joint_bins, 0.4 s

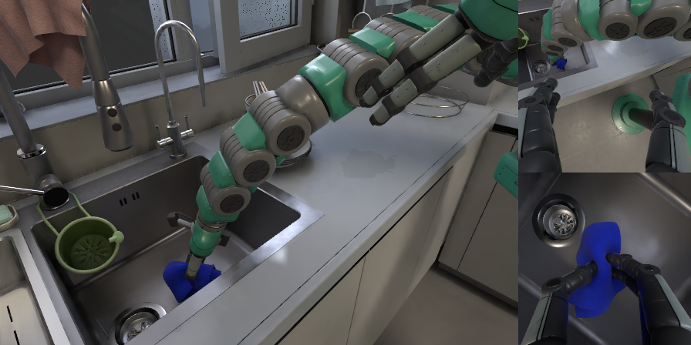R joints 13 25 -18 11 -3 13 120, 864 -90 686, 38 -3 -92, -8 -100 0, 10, tips 0 -16 144, 12 10 146, -12 13 144. L joints -16 0 17 25 -4 20 35, 512 40 1116, 16 -55 -82, -92 -37 7, 126, tips 0 75 145, 12 -74 147, -12 -74 147. Camera 691 375 1225, 3 -85 -53, -100 -2 -3

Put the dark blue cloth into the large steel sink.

124 134 132 126 109 126 137 0 128 128 128 128 128 128 128 128 128 128 128 128 128 128 128 128 255 128 128 128 128 128 128 128 128 128
